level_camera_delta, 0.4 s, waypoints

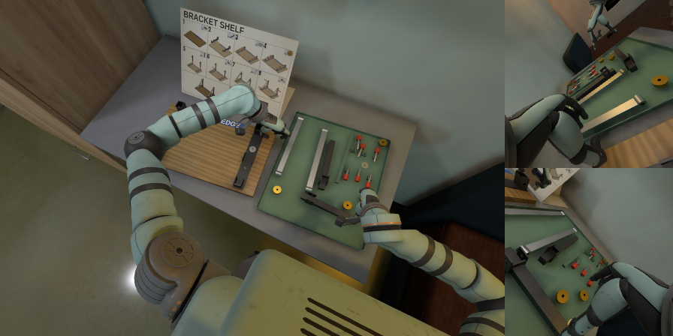R 270 741 178, 0 100 0, 36 0 93, 60, tips 13 -11 103, 13 87 104, 5 37 62. L 34 749 411, 0 100 -6, -100 1 9, 21, tips 14 -16 90, 14 -63 91, 5 -37 62. Base. Camera 833, -5 92 38, 100 5 0

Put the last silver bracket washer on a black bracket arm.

R502500499500500500501t500500500i500502500m500500500 L502500499500500500500t500500500i500500500m500500499 B501404502
